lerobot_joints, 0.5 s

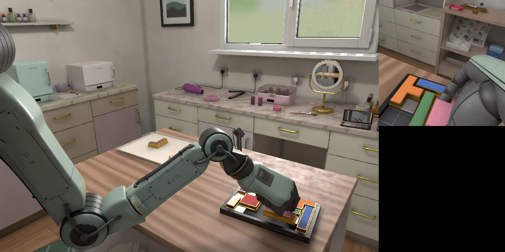R joints 52 15 108 -12 -78 54, 452 -523 58, 45 -8 -89, -17 -99 0, 28, tips 20 23 149, 20 87 150, 8 54 75, -13 51 68. Torso joints 625. Base. Camera -239 -572 520, 87 37 -33, 39 -92 -3
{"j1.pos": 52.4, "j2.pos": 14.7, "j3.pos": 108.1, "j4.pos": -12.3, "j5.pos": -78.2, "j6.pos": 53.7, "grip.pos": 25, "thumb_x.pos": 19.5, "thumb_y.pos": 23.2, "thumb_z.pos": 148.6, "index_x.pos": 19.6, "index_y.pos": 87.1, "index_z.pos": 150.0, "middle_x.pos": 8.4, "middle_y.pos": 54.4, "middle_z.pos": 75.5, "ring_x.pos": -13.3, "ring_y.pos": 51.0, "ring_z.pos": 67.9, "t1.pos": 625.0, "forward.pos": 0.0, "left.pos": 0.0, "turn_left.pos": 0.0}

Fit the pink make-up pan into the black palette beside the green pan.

{"j1.pos": 51.7, "j2.pos": 16.1, "j3.pos": 106.7, "j4.pos": -13.7, "j5.pos": -80.8, "j6.pos": 53.1, "grip.pos": 12, "thumb_x.pos": 20.3, "thumb_y.pos": 37.6, "thumb_z.pos": 145.8, "index_x.pos": 21.6, "index_y.pos": 72.2, "index_z.pos": 147.2, "middle_x.pos": 8.4, "middle_y.pos": 54.4, "middle_z.pos": 75.4, "ring_x.pos": -13.3, "ring_y.pos": 50.3, "ring_z.pos": 68.5, "t1.pos": 625.0, "forward.pos": 0.0, "left.pos": 0.0, "turn_left.pos": 0.0}
